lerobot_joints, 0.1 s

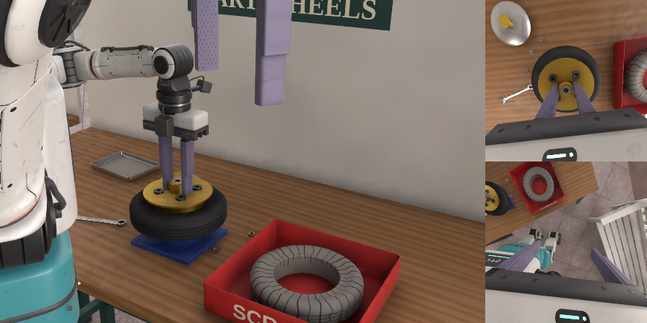R joints -2 138 47 93 148 -115 40, 281 -276 492, 0 0 -100, 0 -100 0, 128. L joints 80 56 -74 118 89 -99 94, 397 235 129, 0 0 -100, 53 -85 0, 37. Torso joints 363. Base. Camera 53 -747 620, 41 82 -39, 90 -44 1
{"right_j1.pos": -1.8, "right_j2.pos": 137.9, "right_j3.pos": 47.2, "right_j4.pos": 93.1, "right_j5.pos": 148.0, "right_j6.pos": -115.4, "right_j7.pos": 40.1, "right_grip.pos": 100, "left_j1.pos": 80.3, "left_j2.pos": 55.6, "left_j3.pos": -74.3, "left_j4.pos": 118.2, "left_j5.pos": 88.8, "left_j6.pos": -99.4, "left_j7.pos": 94.0, "left_grip.pos": 29, "t1.pos": 362.6, "forward.pos": 0.0, "left.pos": 0.0, "turn_left.pos": 0.0}

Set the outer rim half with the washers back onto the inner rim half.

{"right_j1.pos": -1.7, "right_j2.pos": 137.8, "right_j3.pos": 47.2, "right_j4.pos": 93.3, "right_j5.pos": 148.0, "right_j6.pos": -115.4, "right_j7.pos": 40.2, "right_grip.pos": 100, "left_j1.pos": 80.1, "left_j2.pos": 55.6, "left_j3.pos": -74.3, "left_j4.pos": 118.3, "left_j5.pos": 88.6, "left_j6.pos": -99.3, "left_j7.pos": 94.0, "left_grip.pos": 0, "t1.pos": 362.9, "forward.pos": 0.1, "left.pos": 0.1, "turn_left.pos": 0.0}
